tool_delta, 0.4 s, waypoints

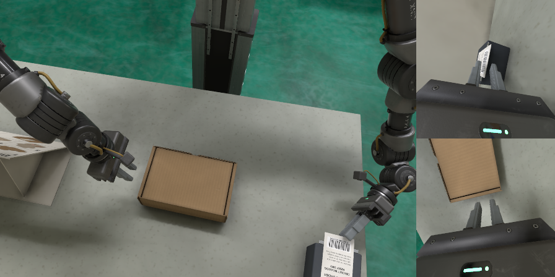R -177 805 282, 34 94 -7, -22 0 -98, 20. L 387 864 138, -72 18 -67, 5 98 21, 21. Base. Camera 943, 3 90 43, 100 -3 0

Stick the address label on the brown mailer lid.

R501499500 L497491504500500500500
